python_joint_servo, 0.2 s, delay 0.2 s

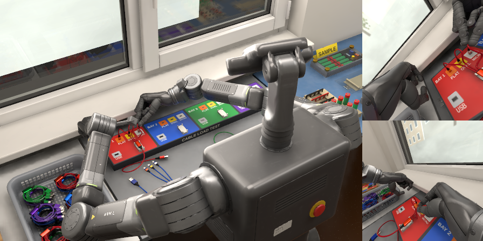R joints 66 16 -68 51 129 -41 -22, 610 46 93, -29 76 -59, 86 48 19, 0, tips 15 37 126, 17 51 125, 6 44 68, -10 41 60, -22 41 55. L joints 47 31 -41 90 23 -66 28, 624 202 66, 18 6 -98, -98 15 -16, 5, tips 18 -32 106, 18 -62 108, 6 -44 74, -10 -40 66, -21 -39 60. Torso joints 243. Base. Camera -482 551 1160, 64 -39 -67, -52 -85 0
right.servo_j([1.145, 0.286, -1.191, 0.890, 2.246, -0.721, -0.381])
right.gripper.move(0.000)
right.move_thumb(0.015, 0.037, 0.126)
right.move_index(0.017, 0.051, 0.125)
right.move_middle(0.006, 0.044, 0.068)
right.move_ring(-0.010, 0.041, 0.060)
right.move_little(-0.022, 0.041, 0.055)
left.servo_j([0.828, 0.542, -0.724, 1.574, 0.407, -1.143, 0.495])
left.gripper.move(0.005)
left.move_thumb(0.018, -0.032, 0.106)
left.move_index(0.018, -0.062, 0.108)
left.move_middle(0.006, -0.044, 0.074)
left.move_ring(-0.010, -0.040, 0.066)
left.move_little(-0.021, -0.039, 0.060)
torso.move(0.243)
base.move(0.000, 0.000, 0.000)

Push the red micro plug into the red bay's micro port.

right.servo_j([1.146, 0.287, -1.191, 0.893, 2.245, -0.720, -0.379])
right.move_thumb(0.016, 0.049, 0.123)
right.move_index(0.018, 0.045, 0.124)
right.move_middle(0.006, 0.044, 0.067)
right.move_ring(-0.011, 0.041, 0.060)
right.move_little(-0.021, 0.041, 0.055)
left.move_index(0.018, -0.061, 0.108)
left.move_little(-0.021, -0.039, 0.059)
